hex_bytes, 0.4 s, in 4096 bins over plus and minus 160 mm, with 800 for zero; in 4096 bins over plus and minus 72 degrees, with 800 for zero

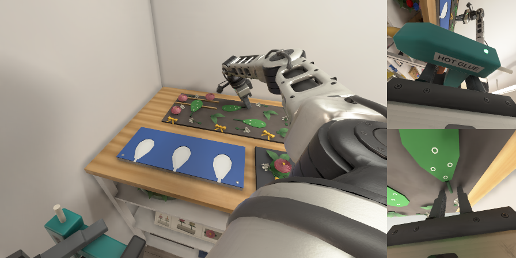R 254 398 654, 50 86 6, -11 -1 99, 24. L -150 304 84, 69 17 70, 12 -98 13, 53. Base. Head -46 40. Camera 1283, 0 64 77, 100 0 0

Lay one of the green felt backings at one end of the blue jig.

803801806800800800F1A8008008008008008008A3800800800800800
